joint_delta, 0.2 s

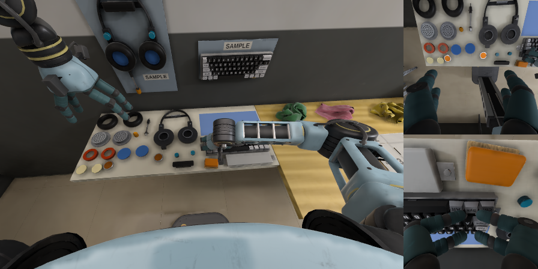R joints 66 39 -89 121 -134 84 173, 430 -86 32, 36 1 -93, -2 100 0, 14, tips 19 -15 109, 19 16 109, -19 14 108, -19 -14 108. L joints 122 61 -95 114 -66 104 -35, 396 240 302, 0 0 -100, 0 -100 0, 112, tips 19 66 131, 19 -66 131, -19 -66 131, -19 66 131. Torso joints 719. Camera 125 -5 558, 57 -5 -82, -8 -100 0

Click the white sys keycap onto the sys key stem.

R505500506504508507498501t500498501i500500500m500500500r500500500
